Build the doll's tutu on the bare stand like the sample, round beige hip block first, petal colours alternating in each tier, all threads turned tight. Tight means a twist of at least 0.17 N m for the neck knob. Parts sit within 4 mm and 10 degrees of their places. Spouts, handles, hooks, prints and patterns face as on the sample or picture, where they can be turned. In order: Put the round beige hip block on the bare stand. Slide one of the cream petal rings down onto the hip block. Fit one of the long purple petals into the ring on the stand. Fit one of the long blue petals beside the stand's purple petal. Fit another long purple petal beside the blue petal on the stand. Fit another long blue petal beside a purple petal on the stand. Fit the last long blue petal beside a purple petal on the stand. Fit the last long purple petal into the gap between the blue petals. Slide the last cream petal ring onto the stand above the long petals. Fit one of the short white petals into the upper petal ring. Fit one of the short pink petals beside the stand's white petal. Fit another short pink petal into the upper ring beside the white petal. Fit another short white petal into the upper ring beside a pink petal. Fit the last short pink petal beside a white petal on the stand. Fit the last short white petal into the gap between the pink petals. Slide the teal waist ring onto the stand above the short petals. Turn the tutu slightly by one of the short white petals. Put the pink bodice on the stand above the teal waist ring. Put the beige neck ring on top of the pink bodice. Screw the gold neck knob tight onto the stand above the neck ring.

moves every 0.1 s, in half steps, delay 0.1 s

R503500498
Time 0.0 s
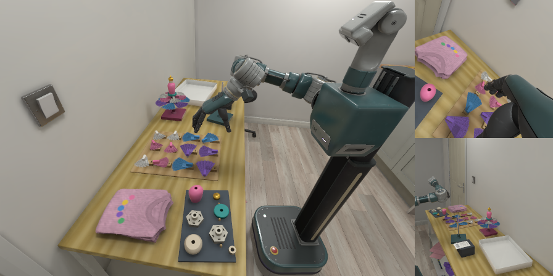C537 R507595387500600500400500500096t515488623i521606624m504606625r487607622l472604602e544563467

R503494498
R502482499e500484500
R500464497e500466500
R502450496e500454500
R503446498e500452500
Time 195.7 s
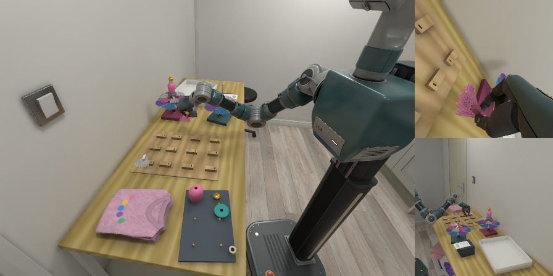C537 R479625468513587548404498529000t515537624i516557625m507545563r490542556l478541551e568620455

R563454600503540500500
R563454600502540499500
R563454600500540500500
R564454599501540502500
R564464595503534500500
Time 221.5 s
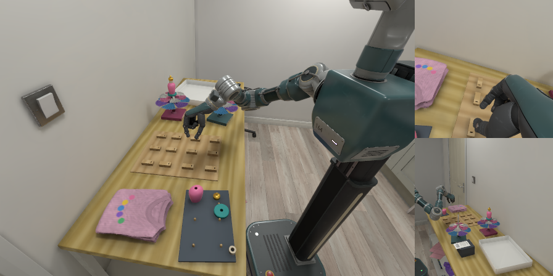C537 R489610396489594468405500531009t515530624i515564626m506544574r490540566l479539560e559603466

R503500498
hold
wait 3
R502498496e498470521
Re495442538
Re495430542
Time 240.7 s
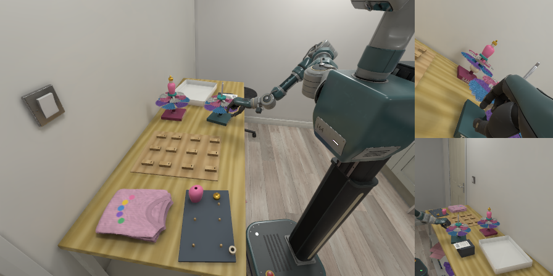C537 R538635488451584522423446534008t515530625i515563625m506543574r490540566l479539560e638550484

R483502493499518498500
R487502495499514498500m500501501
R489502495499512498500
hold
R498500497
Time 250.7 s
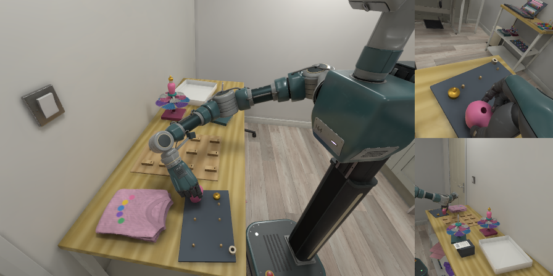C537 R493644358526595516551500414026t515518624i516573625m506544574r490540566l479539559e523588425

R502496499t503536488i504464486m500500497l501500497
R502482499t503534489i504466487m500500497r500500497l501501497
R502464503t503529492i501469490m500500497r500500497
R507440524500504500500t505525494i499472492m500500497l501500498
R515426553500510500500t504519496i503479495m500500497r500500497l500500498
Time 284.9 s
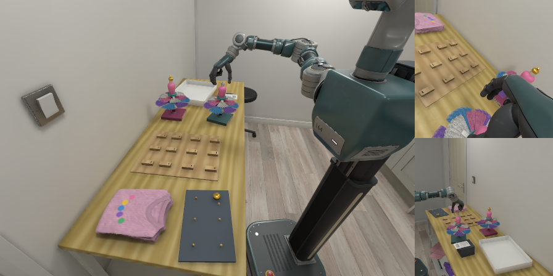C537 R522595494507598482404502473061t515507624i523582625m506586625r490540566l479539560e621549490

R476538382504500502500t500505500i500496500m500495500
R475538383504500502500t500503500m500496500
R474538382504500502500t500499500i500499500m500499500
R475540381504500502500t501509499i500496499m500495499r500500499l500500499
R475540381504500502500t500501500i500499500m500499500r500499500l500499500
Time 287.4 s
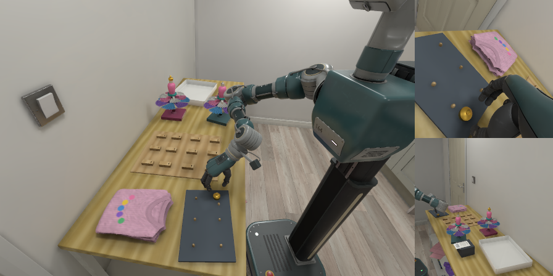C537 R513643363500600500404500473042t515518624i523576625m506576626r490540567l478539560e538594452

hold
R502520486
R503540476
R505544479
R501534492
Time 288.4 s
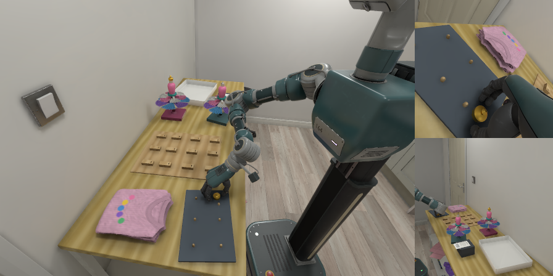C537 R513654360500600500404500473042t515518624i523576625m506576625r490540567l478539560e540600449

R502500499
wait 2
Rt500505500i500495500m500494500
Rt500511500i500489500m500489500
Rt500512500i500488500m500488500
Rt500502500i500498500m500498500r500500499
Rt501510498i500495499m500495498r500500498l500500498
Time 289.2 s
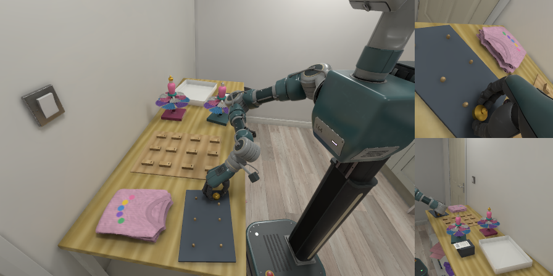C537 R513654360500600500404500473023t515527624i524566626m506566626r490540566l478539560e540600449

Rt502525491i498488496m500489495r500500497l501500497
Rt505539482i497479493m499480491r500500497
Rt505538481i497479492m499481491r500500497l501501497
R502490499t504534484m499481492r500500497
R502472499t502527489i498483494m500486494r500500497l501500498e492482506
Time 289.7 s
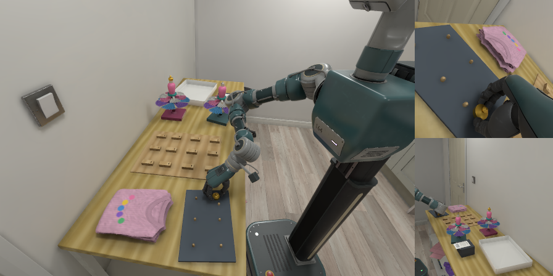C537 R513654360500600500404500473018t516532623i523566625m506565624r490540563l479540556e540600449

R499448513t502524491i498484495m500487495r500500497l500500498e492468520
R494428541t502523491i498485495m500488495l500500498e503452547
R487422572t502521493i498487496m500489496r500501497l500500498e521438576
R483426597t501520493i498488496m500490496l500501498e542428595
R481434609m500489496l500501498e562424603
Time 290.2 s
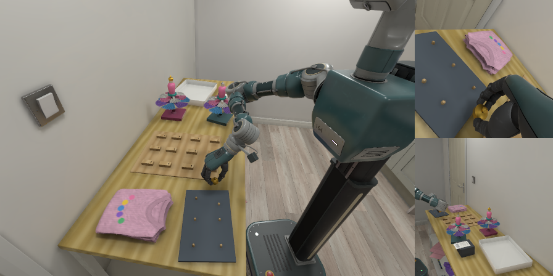C537 R511639370500600500404500473019t515530624i524565625m506564625r490540559l479540553e540591458

R481436613t501519494m500490497r499501498e576420598
R480436611t502520493m500490496l500501499
R480438611
R480438611t502521493r500502499l500501499
R480438611501500502500
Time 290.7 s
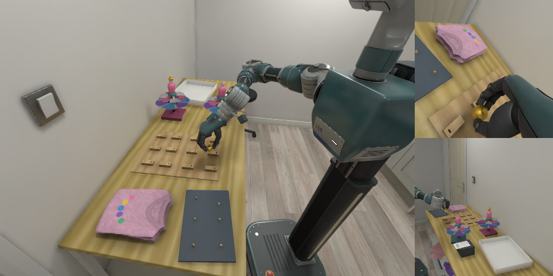C537 R505621403500600500404500473019t515530624i524565625m506564625r490542556l478542551e564568484

R480438611
R479438613
R480438614
R485442615t502523492m500489496
R496448617t503526490i498486496m500487495
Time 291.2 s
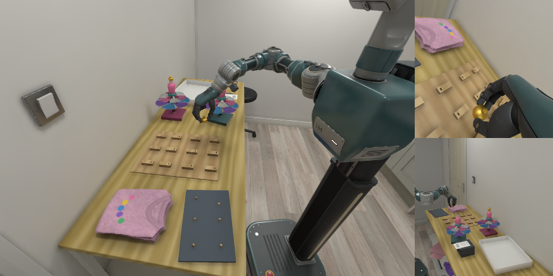C537 R500605433500600500404500473019t515530624i524565625m506564625r490543556l478542551e587557492

R509456621503500500500t503529488i498484495m499486494
R523464623t503527489i498485495e584480505
R534474622t503528489
R540478621t502520493i498488496m500490496
R543482621t502519494i498489497m501491496
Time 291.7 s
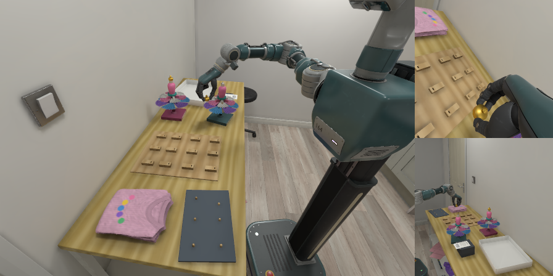C537 R505597465500600500404500474019t515530624i524565625m505564625r490543556l478542551e607551493

R543482621
R544482623503500500500t502518494
R544480623
R543480621
R542482619e509510499
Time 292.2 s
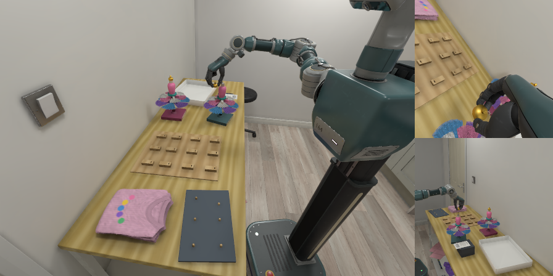C537 R517592497500600501404500474019t515530624i524565625m506564625r490543556l478542551e619549491

R541486615t502520493e498512501
R536492594t502519494i498490497e498514501
R528500558t502520493i498489496e500506500
R517506525
R509506506t502519494
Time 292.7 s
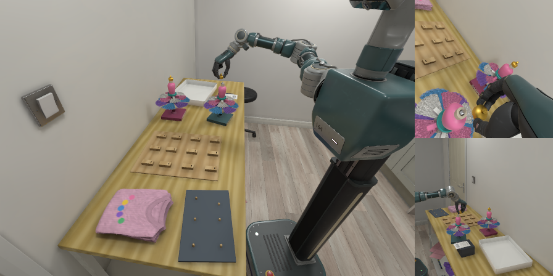C537 R525591518500600501404500473019t515530624i524565625m506564625r490543556l478542551e620551491

Rt502520493
Rt502521493m499490496
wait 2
R505498482
R508500470499500498500
R510506466
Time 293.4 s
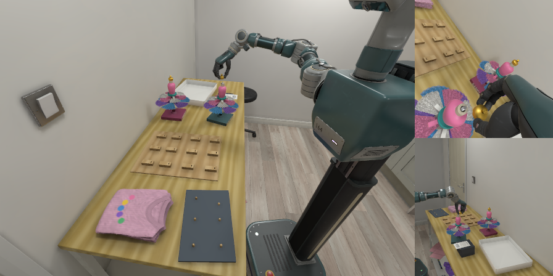C537 R525591516500600501404501473019t515530624i524565625m506564625r490543556l478542551e622551490

R507510471497498500500
R505508482497498500500
hold
R500500497
hold
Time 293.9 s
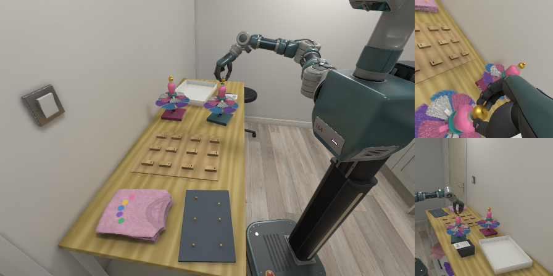C537 R527593512501600499404501473019t515530624i524565625m506564625r490543556l478542551e624551490

R500500497500504500500
R500502497500516500500
R500502497500530500500
R502502496500536500500
R502504496500538500500
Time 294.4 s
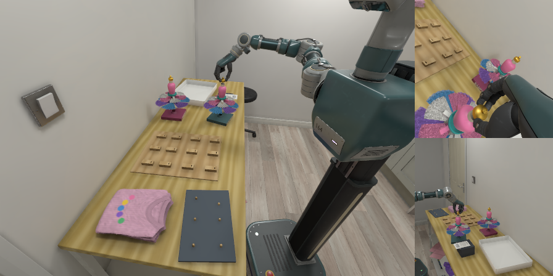C537 R527594512501600499401501487019t515530624i524565625m506564625r490543556l478542551e625549489

R500504497500540500500
R500504497499540498500
R500504497499538498500t502523492i498487496m500489496
R502504496500538500500t503527490i498485495m500488495
R502502496500538500500t504530488i497484495m500486494
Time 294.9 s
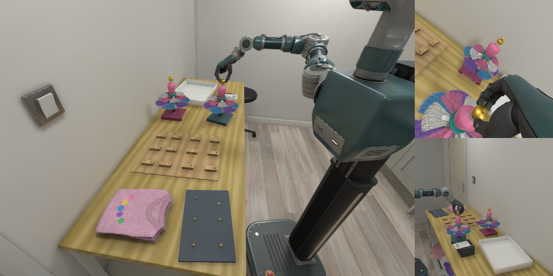C537 R527595512501600498402502521019t515530624i524565625m506564625r490543556l478542551e629543487

R502500496500540500500t503523492i498487496m500489496
R501502494499540498500t503524491i497486495m500488495
R501504494500538500500t503526490i498484495m500487495
R501506494500538500500t503528488i497484494m500486493
R501506494499536498500t504528489m500486494
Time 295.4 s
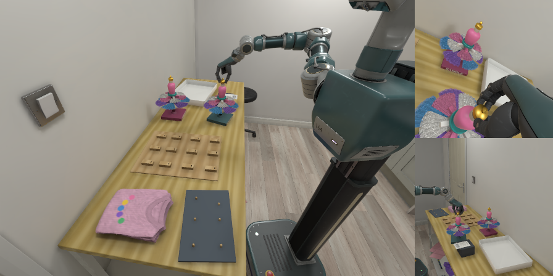C537 R527595512500600499415500553019t515530624i524565625m506564625r490543556l478542551e629537486

R501506494499524498500t504527489i497484495
R501506494499510498500
hold
hold
R500500497500500500500
hold
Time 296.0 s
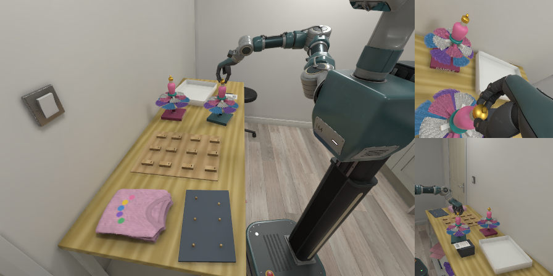C537 R527595512500600499424500565019t515531624i524565625m506564625r490543556l478542551e628535486

R500500497
hold
R500498497500500500500
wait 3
Rt504525490i498485495m499487495
R500500497t502512497i499493498m500494498
Rt500499500i499500500m501500500
Ri499501500m500501500
Rt500499500i500502500m500502500
Rt500499500i500502500m500502500
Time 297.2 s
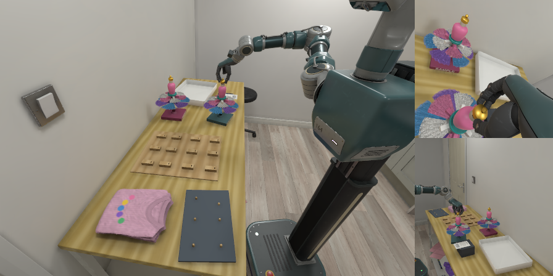C537 R527595512499600499424500565024t515528624i524568626m507567625r490543556l478542551e628535485

Rt500498500i500502500m500502500
Ri500502500m500502500
Ri500501500
R501500494t500499500i500499500m500499500r500498504l500498503
R505502489500500497500t500499500i500499500m500499500l500499503
R518504497r500498507l501498506
R532502511m500499500
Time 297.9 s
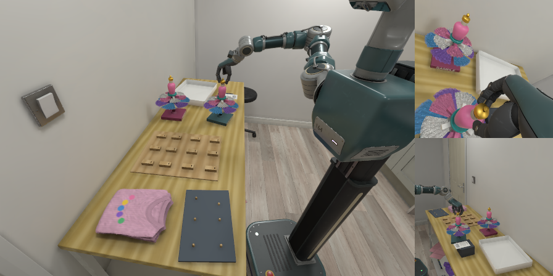C537 R528595511500600499424501565029t515526624i524570626m507570626r490541560l478540554e629534485

R520502522r500499504
R489502527i499494499r500500502
R470502509i498493499l500500501
R475500481i499498499
R480500468r500500501l500500501
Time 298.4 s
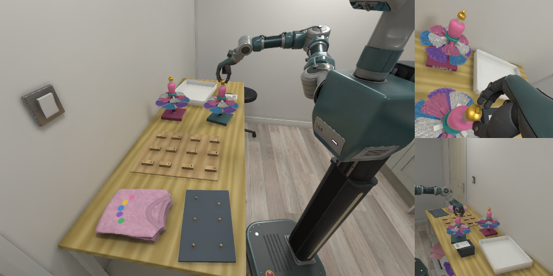C537 R527596515501600499424501565028t513525624i523567625m507568625r490541564l479540558e627535486

R471498469t503501500i500501500
R478500469
R504500461t504503500
R524498476t501502500l500500501
R530496511r500500501
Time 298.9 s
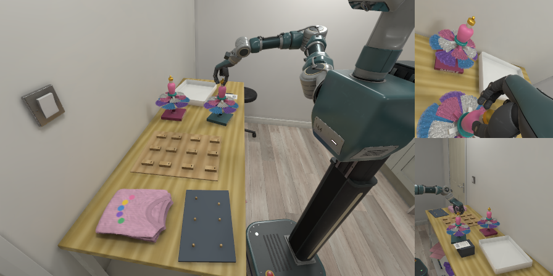C537 R525596506501600500424501565028t516525624i523568625m507570626r490540565l478540558e626534486

R534500535t499500500
R543502541m499495498
R525500532500500500500m499494498
R491500526
R470500506i500494499m499500500
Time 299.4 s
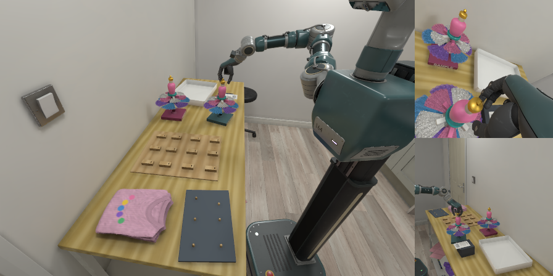C537 R530596515500600499424501565027t515526624i523569625m506567625r490540566l478540559e629534485

R473500482i500498500m500501500
R478500469i501500500
R471498469i500501500
R478500469t503502500i500501500
R502500462e509504499
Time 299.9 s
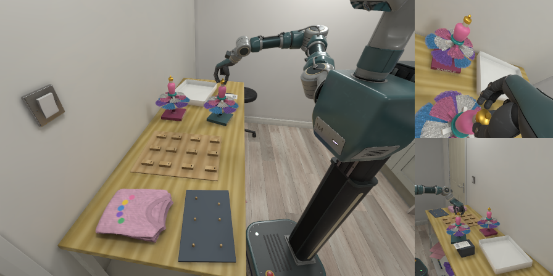C537 R523596510500600499424501565029t514524624i524568625m506568625r490540566l478540559e624535487

R524500476
R531498510
R534498535
R543500541t499500500m499495499
R526500533m499493499
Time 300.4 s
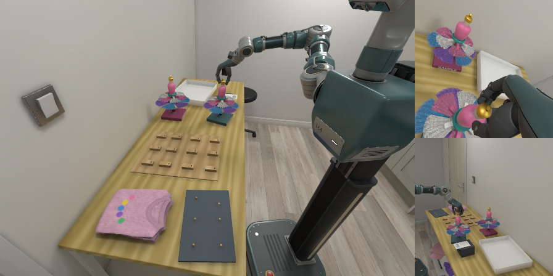C537 R529596512500600499423501564031t516525624i525573626m507570625r490540566l478540559e630534484

R489500527i499494499
R469500507i499493499m500499500
R473500482i500498500m500501500
R478500469
R471498469t503501500i500501500
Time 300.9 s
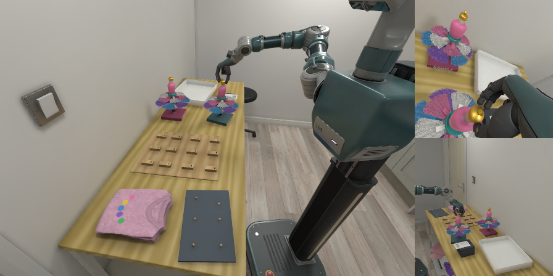C537 R526596514501600499424501565028t512524624i524567625m506568625r490540566l478540559e627535486

R480500468t504502500i500501500
R504502461
R524500476
R530496511t500501500
R534498535t499500500
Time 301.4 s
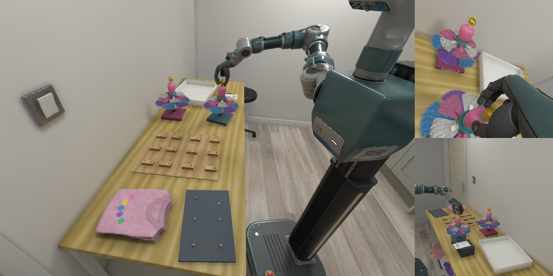C537 R525596507500600500424500564030t516525624i524568625m507572626r490540566l478540559e626534486

R543500541m499494499
R525500532
R489500527i499494499
R469500507i499494499m501500500
R473500482m500501500
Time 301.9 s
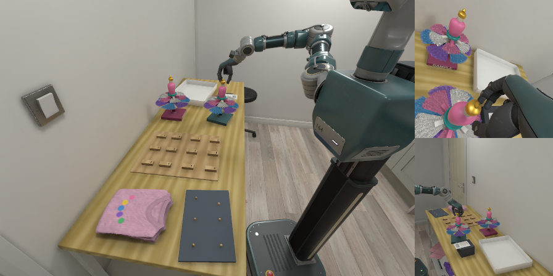C537 R528596515500600499424501565027t515525624i524568625m506567625r490540566l478540559e627534486

R491500470i500500501m500501500
R501498473i500501500
R505498487t502502500i500501500
Rt501501500
hold
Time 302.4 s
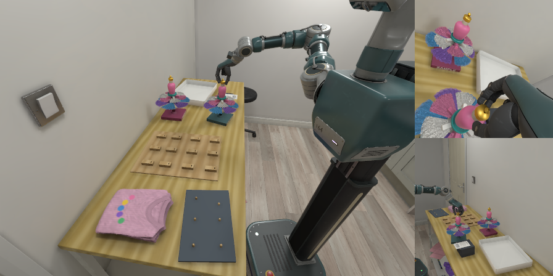C537 R527596511500600500424501565028t515525625i524568625m506569625r490540566l478540559e627534485

hold
R504496495
R509492496
R525492507501500502500e521502492
R534496520m500498499
R509498528
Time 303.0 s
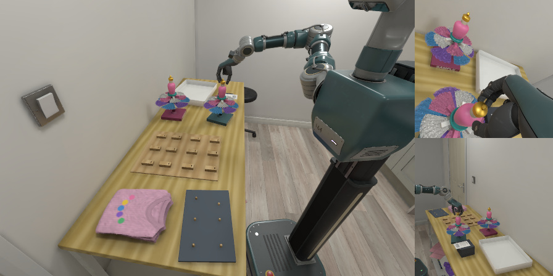C537 R530595513500600500424500565031t515525625i525574626m506569625r490540566l478540559e631533484

R479498522i499493499
R467500498
R476500476i500499500
R476498466
R470500467i500501500
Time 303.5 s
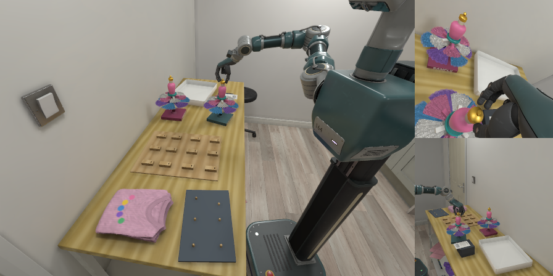C537 R525595512500600500424500565030t512523625i524567625m506568625r490540566l478540559e626535486

R488500465
R512500462t503504499
R529498489t501501499
R530498523
R537500540t499499500
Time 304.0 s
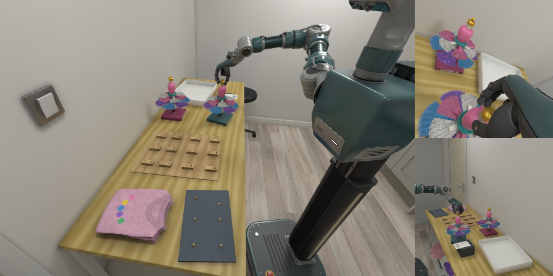C537 R526595508500600500424500564029t516526624i524568625m507573626r490540566l478540559e627534486

R538500537m499494499
R511500529m500495500
R479500522i499494499m500499500
R469500497
R477500474i500499500m500501500
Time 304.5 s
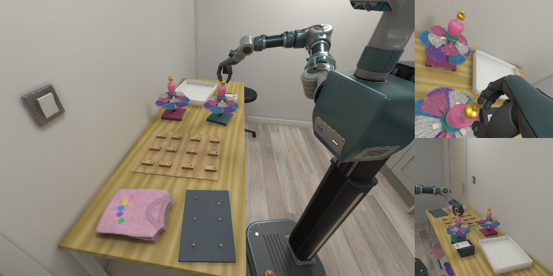C537 R527596515500600499424500565028t514525624i524568625m506567625r490540566l478540559e627534486

R477498467m500501500
R471500469t503502500i500501500
R486500466
R511500463t503504500e514500495
R528498488t501502500
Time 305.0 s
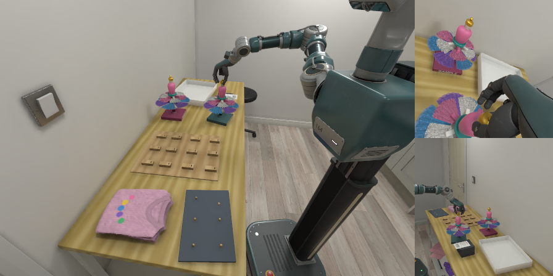C537 R524596507500600500424500565028t515525624i524568625m506568625r490540566l478540559e625534486

R532498521t499500500
R537500540
R539500539t499499500m499494498
R511500529m500495499
R479500522i499494500m500499500
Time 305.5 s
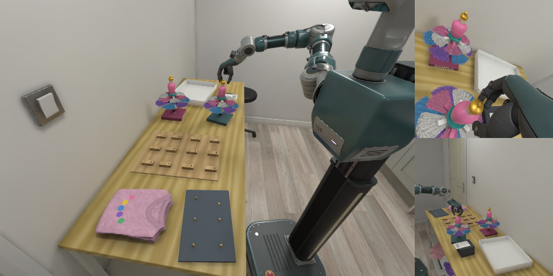C537 R531595514500600500424500565030t515525624i524573626m506568625r490540566l478540559e630533484

R467500498
R476500476i500499500
R477498467m500501500
R471498469t503502500
R488500465t504504500
